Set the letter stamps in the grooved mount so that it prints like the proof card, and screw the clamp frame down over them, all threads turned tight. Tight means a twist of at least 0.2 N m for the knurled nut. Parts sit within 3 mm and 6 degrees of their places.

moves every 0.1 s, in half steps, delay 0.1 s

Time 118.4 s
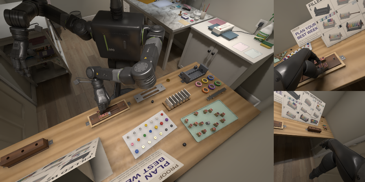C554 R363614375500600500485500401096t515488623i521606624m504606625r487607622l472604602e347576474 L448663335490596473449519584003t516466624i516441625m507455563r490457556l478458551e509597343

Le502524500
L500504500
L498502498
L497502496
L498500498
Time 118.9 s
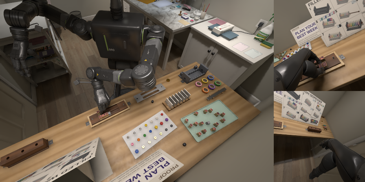C554 R364614375500600500485500401096t515488623i521606624m504606625r487607622l472604602e347576474 L447664335490596473449519584003t516466624i516441625m507455563r490457556l478458551e509601343

hold
hold
hold
hold
hold
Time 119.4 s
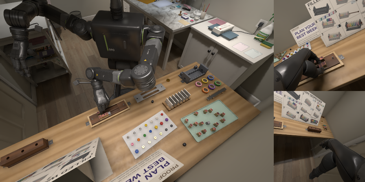C554 R364614375500600500485500401096t515488623i521606624m504606625r487607622l472604602e347576474 L447664335490596473449519584003t516466624i516441626m507455563r490457556l478458551e509601344

L500500502
hold
hold
hold
Lt501495498i501505498e502512500
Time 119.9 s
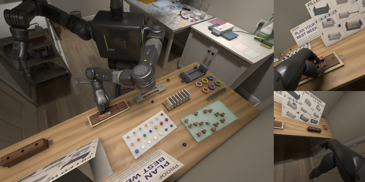C554 R364614375500600500485500401096t515488623i521606624m504606625r487607622l472604602e347576474 L447664335490596472449519584003t516466624i516441626m507455563r490457556l478458551e509601344

L500498502t500501500i500501500
Li500499500e500520502
L500498502t500502500i500499500
Lt500502500i500499500
Lt500503500i499498500
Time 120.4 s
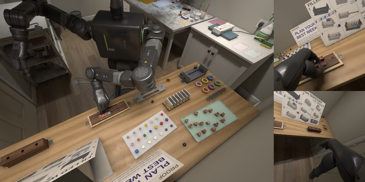C554 R363614375500600500484500401096t515488623i521606624m504606625r487607622l472604602e347576474 L446664335490596473449519584006t515467624i516438626m507455563r490457556l478458551e509604344

Lt500503500i499497499
Lt500502500
Lm500502503r500502504l501502503
Lm500503505r500501503l500501503
L502492500m500500506r500502507l501502506
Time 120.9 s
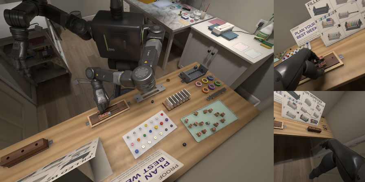C554 R364614375500600500485500401096t515488623i521606624m504606625r487607622l472604602e347576474 L446664336490596473449519584010t515470624i515435625m507456564r490458558l478459553e509604344

L502480500m500500504r500500504l500501503
L506460499m500500503l500500503
L514438500m500500502r500500502l500500502e509444496
L538428499502496500500m500500502r500500502e524410496
L575430497504492499500m500500502r500500502e550390497
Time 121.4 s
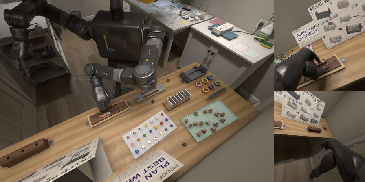C554 R364614375500600500485500401096t515488623i521606624m504606625r487607622l472604602e347576474 L448656335490596473449519584010t515470624i515435625m507457570r490459563l478460558e511600343

L609450497508488497500m500500502r500500502l501500501e584420495
L629472495508486497500m500500502e601448498
Re502494502 L635490496508484497500m500500502r500501501e603446506
L635498496508484497500m499499502r500501501l500501501e600434517
L636500498508484497500e604444524
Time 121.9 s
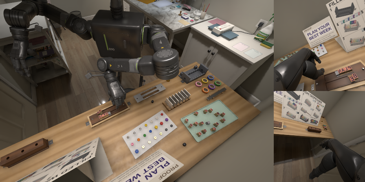C554 R364614375500600500485500401096t515488623i521606624m504606625r487607622l472604602e347576474 L475647335494597476441516579009t515470624i515435625m507457573r490459566l479460559e530581343

L634498498508486497500
L633500496508486497500
L635500496508486497500e632498543
L635500496508484497500e632498556
L633498496508484497500e626506567
